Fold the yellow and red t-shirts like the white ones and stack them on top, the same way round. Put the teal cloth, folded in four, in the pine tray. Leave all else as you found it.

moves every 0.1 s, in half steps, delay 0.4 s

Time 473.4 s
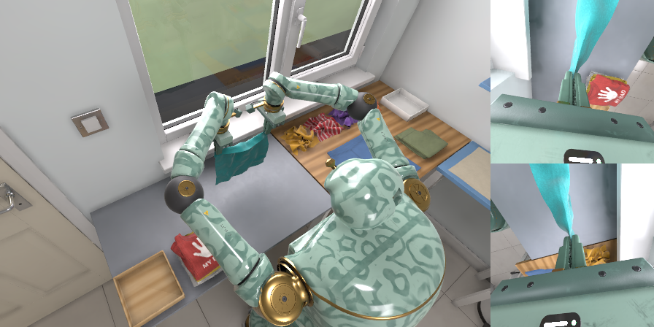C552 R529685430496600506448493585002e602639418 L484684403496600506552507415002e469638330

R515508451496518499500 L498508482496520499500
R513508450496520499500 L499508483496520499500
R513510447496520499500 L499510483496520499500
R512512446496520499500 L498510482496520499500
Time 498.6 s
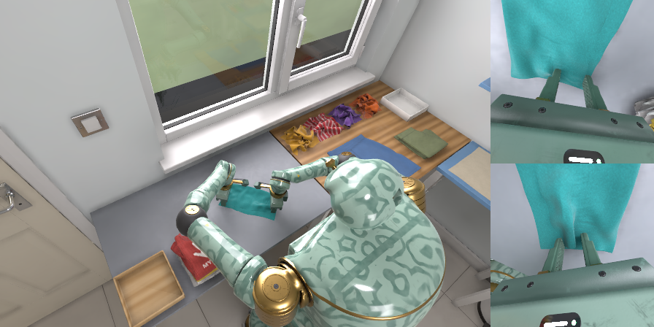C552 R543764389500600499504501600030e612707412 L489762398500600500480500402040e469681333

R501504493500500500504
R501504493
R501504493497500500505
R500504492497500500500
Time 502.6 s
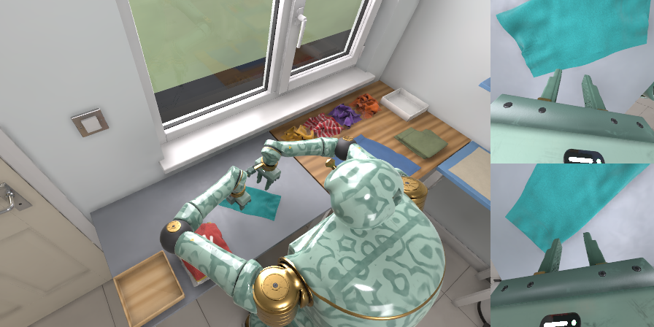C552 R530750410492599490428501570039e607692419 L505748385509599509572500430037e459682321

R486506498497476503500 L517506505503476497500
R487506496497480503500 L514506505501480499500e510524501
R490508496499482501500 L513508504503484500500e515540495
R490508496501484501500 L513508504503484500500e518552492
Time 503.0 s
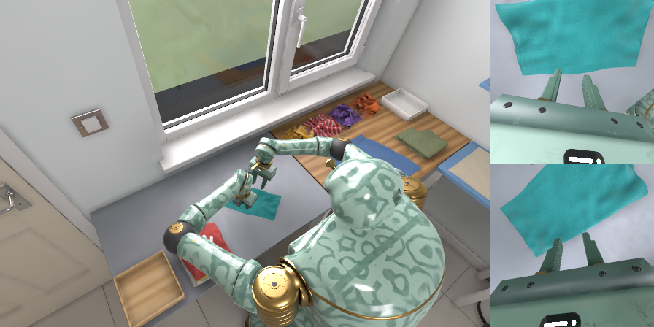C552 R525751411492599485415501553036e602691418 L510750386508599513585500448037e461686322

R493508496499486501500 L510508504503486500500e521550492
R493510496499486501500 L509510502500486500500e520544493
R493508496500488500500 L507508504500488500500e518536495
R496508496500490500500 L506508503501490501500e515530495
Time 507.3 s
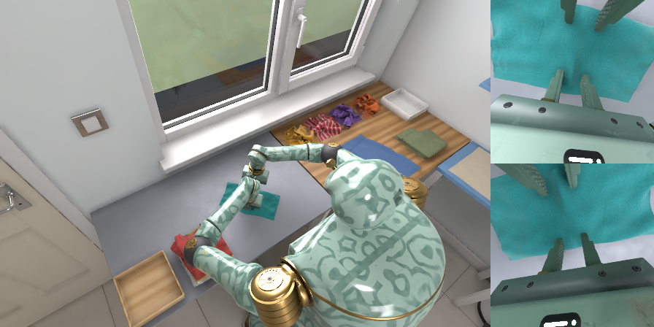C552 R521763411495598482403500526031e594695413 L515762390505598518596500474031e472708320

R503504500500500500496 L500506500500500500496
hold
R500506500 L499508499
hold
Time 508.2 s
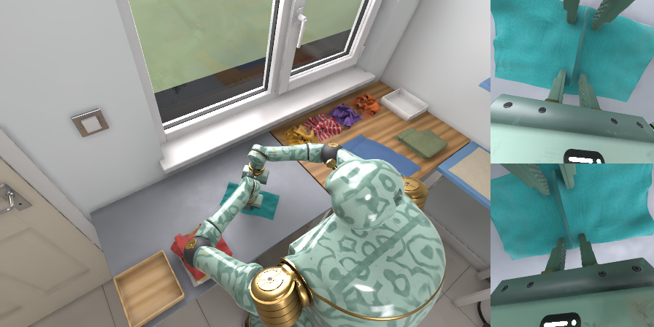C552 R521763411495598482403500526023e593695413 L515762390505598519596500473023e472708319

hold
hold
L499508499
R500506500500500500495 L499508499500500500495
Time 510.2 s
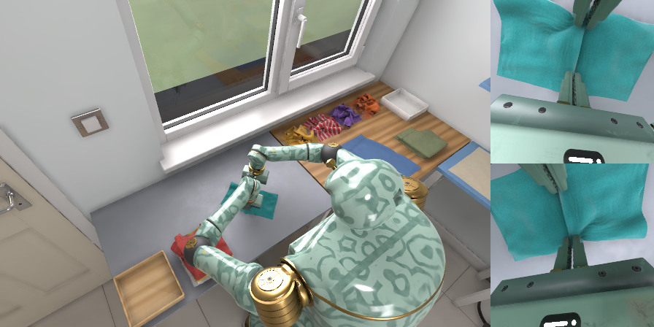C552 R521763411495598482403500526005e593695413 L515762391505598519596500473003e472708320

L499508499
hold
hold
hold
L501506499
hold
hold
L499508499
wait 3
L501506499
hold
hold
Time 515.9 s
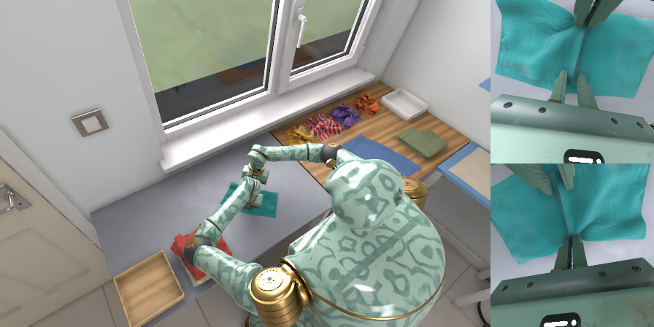C552 R521763411495598482403500526004e593695413 L515762391505598519597500474019e472708320

L501506499500500500506
hold
hold
L500498497499502499500
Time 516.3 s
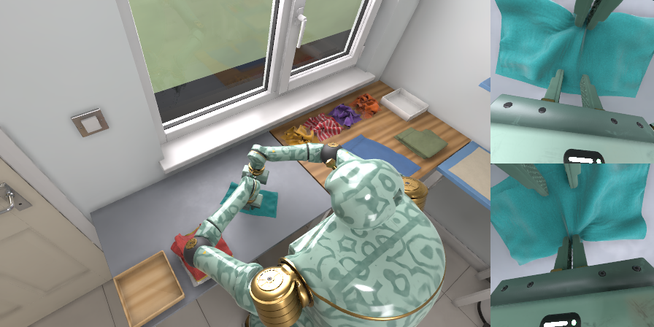C552 R521763411495598482403500526004e593695413 L515762391505598519596500474030e472708320

L500490494499504499500
L497484492500506500500
L497484489500506500500
L496492486500506500500
L495500485500506500500
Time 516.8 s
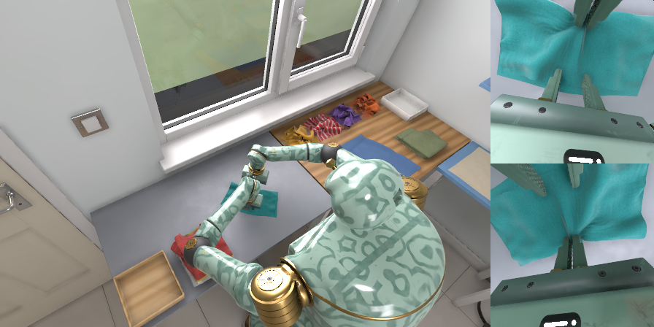C552 R521763411495598482403500526004e593695413 L515762390506598519596500473036e472708320

L497510489
L498514496
L500512500
hold
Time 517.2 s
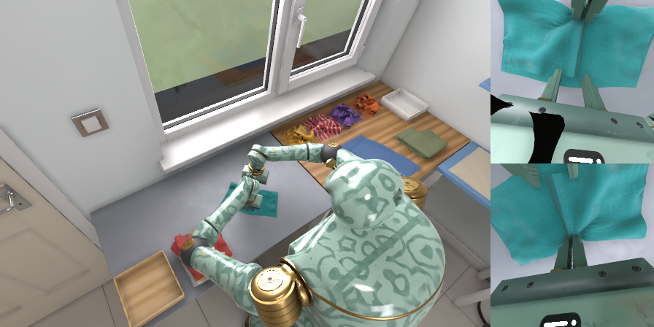C552 R521763411495598482403500526004e593695413 L515759388506598518595500469036e470706318

hold
hold
L504498498499502501500
L506496497
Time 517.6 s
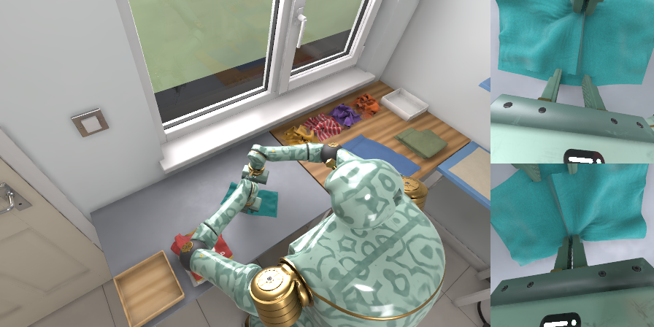C552 R521763411495598482403500526004e593695413 L514761387507598518595500468036e469707317

L506498497
L504502498
hold
L501500499
hold
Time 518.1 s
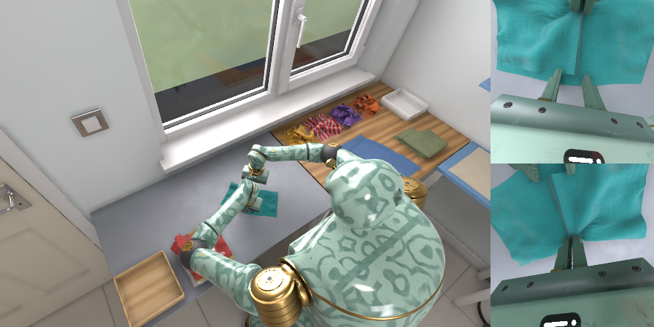C552 R521763411495598482403500526004e593695413 L515761387506598518594500467036e470707317

hold
hold
L500502500
L500506500
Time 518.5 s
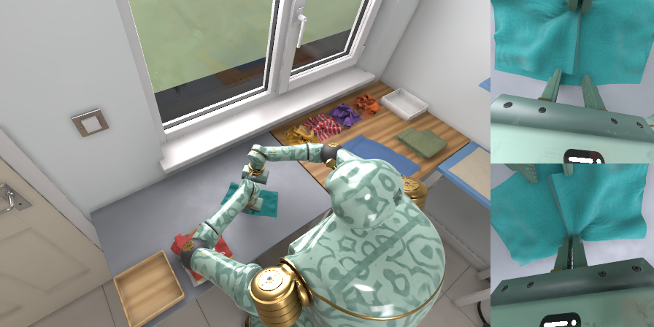C552 R521763411495598482403500526004e593695413 L515761386506598518594500467036e470707317

L501508501
L500506503
L501506501
L500506500500502500495
L500506500
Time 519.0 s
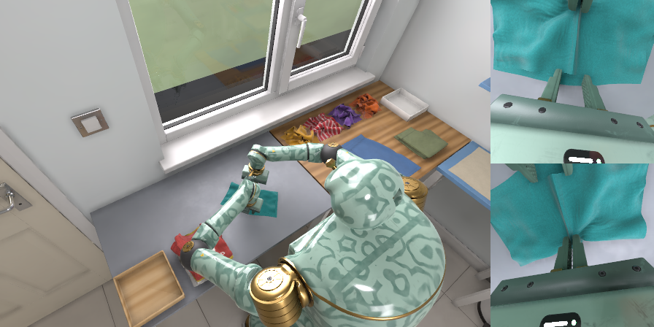C552 R521763411495598482403500526004e593695413 L515762386506598518594500467036e470708317

hold
hold
L499506501500498500496
hold
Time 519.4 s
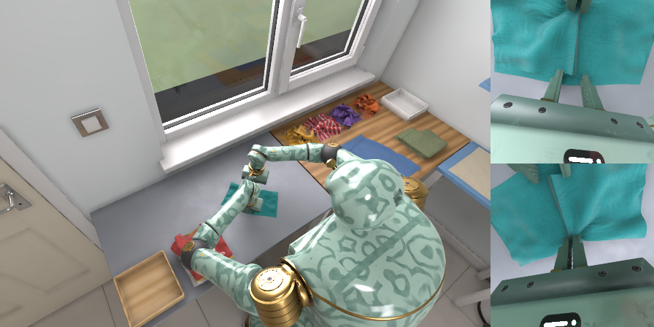C552 R521763411495598482403500526004e593695413 L516762386507598517594500466032e470708317

L500506500500500500496
hold
L500506500500500500496
hold
L499506499500500500495
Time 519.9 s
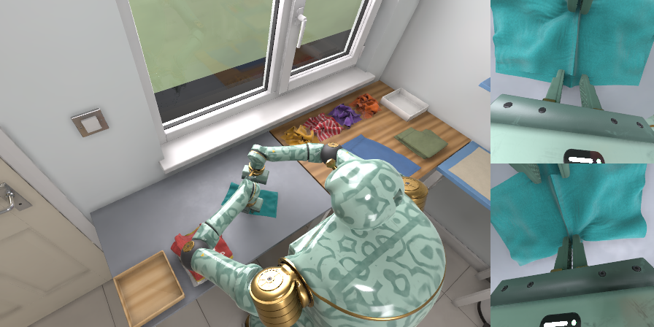C552 R521763411495598482403500526004e593695413 L515762387507598517594500467028e470708317

hold
L499508499500500500496
hold
L499506499500500500497
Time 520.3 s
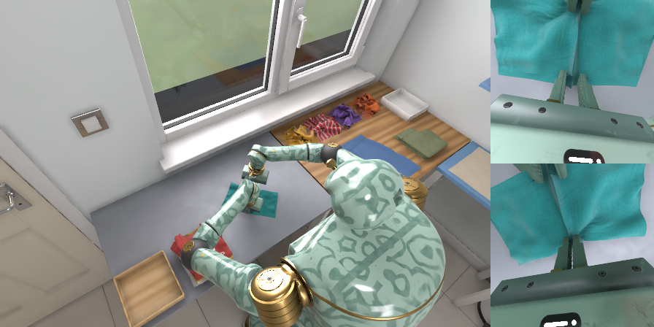C552 R521763411495598482403500526004e593695413 L515762387507598518594500467021e470708317

hold
L501506499500500500495
L501508499499500501495
hold
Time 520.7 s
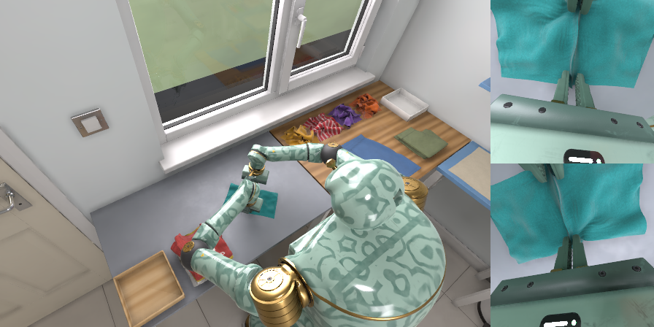C552 R521763411495598482403500526004e593695413 L515762387507598518594500466013e470708317

L499506499
L499506499500500500500
L500506500500500500490
hold
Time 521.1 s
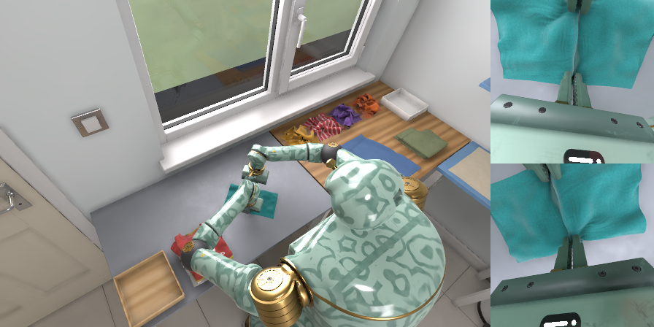C552 R521763411495598482403500526004e593695413 L515762387506598518594500466006e470708317

hold
L499508499
hold
hold
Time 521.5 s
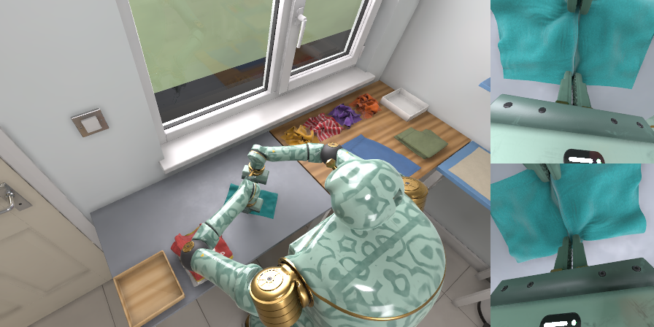C552 R521763411495598482403500526004e593695413 L516762387506598518594500466005e470708317

R501496499 L499498499497498500500
R503486500499502501500 L499488499
R501478501 L500482500499498501500
R500474500 L500476500
R500470497 L500472500
R501468499 L500470500
R501466499 L500468500
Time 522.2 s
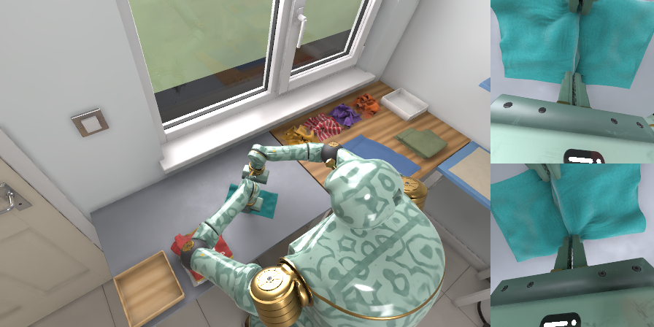C552 R521762411495598482404500527004e594694413 L515761387507598517594500467003e470707318

R501464499499502499500 L500464500
R501462499 L500462500
R503460500500502500500 L500460500
R503460500500502500500 L499458501
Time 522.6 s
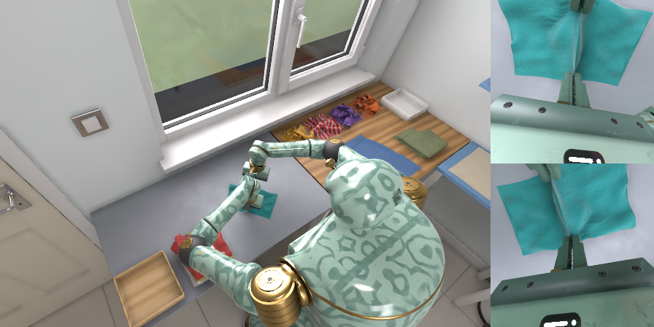C552 R521756411494598482404499527004e595691415 L515755387506598517594500467003e469705319

R503458500500502500500 L497458500
R503456500500504500500 L496458502500502500500
R501454501500506500500 L496454502499504499500
R501456501499506499500 L496454504499504499500
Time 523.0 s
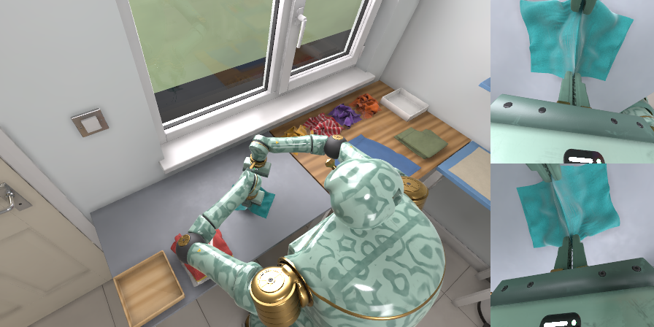C552 R521749411494598482404500528004e596687417 L515748387506598518594500467003e467701320

R501456501500506500500 L495456506500504500500
R503458503500508500500 L493458505500506500500
R503460503500510500500 L493460505500508500500
R503462506500512500500 L491462510501510501500
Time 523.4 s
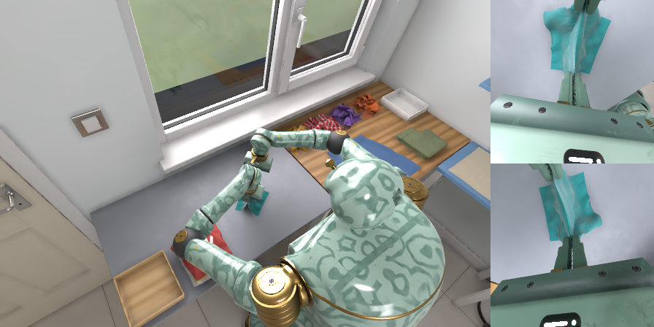C552 R521740411494598482405500531004e597683418 L514739387506598517594500466003e465696322

R502466507501514501500 L489466515501512501500
R502468510501516501500 L488468519500514503500
R503468511500518503500 L487470520500516503500
R502470513502518504500 L485470522502518504500
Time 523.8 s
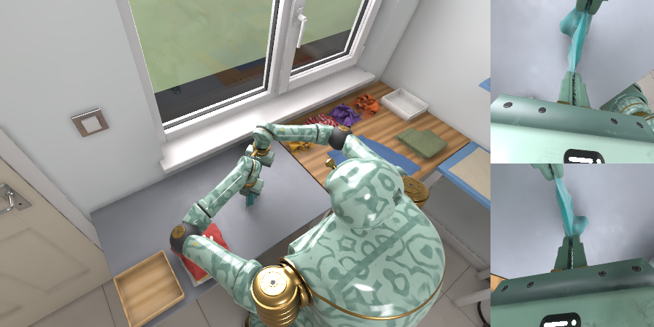C552 R522731412493598482407500537004e598678420 L513730388507598517592500462003e464690324

R502472513504520504500 L485470522503518503500
R501472511504520504500 L487472520504520504500
R502472510502520504500 L487472518504520504500
R503472506502520504500 L488472516503518503500
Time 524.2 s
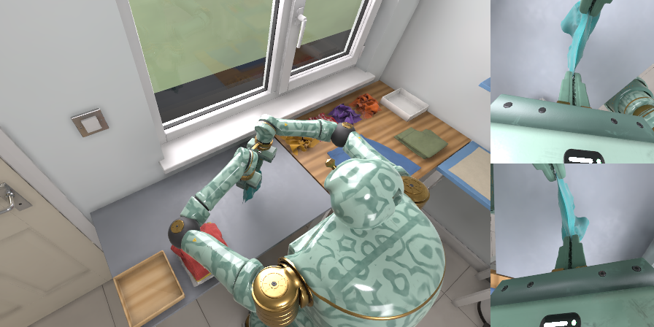C552 R522724414489598484412498547002e600675421 L510723392507598517588502453003e464684326

R503472503503518503500 L489472515503518503500
R501472501503518503500 L489472512503518503500
R499472499503518503500 L488472508503518503500
R498474496503516503500 L488474508503516503500
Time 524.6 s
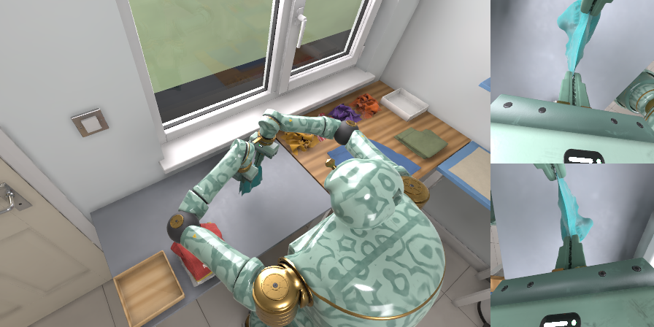C552 R522718416484598488420495559002e602674422 L507717396507598518580505441003e463679328

R497474494503516503500 L486474506503514503500
R497476494501514501500 L487476505503514503500
R497478494501514501500 L489478503503514503500
R497480494504512501500 L489480503503512503500
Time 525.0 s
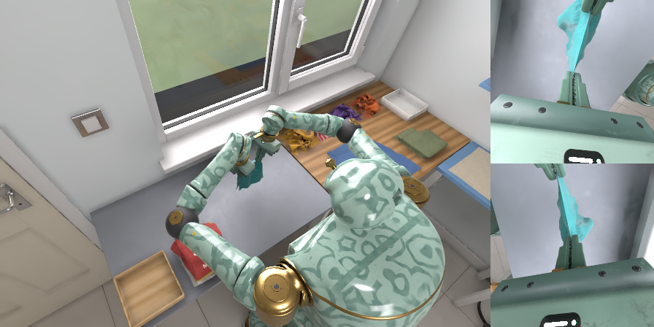C552 R522712417480598492429491570002e604672423 L505711399508598519572508431003e463674329

R495482493504512501500 L489480501503512503500
R495482493501510501500 L490482499501512501500
R497484494501508501500 L492484500501510501500
R498488496501508501500 L493488502501506501500
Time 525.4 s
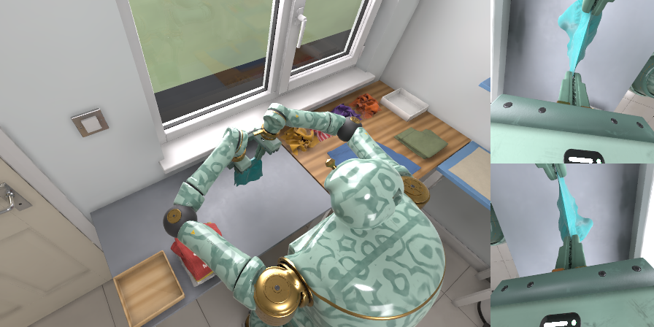C552 R521707416478597495437489577002e603670423 L502707400508598520564511424003e462671328

R498490496501506501500 L494490500501506501500
hold
R501498499501502499500
R501500499
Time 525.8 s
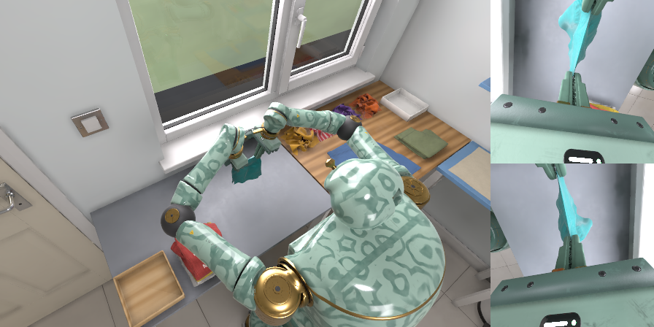C552 R520704415477597499443487581002e603668423 L500703401508597521557513419003e461668327

hold
hold
hold
hold
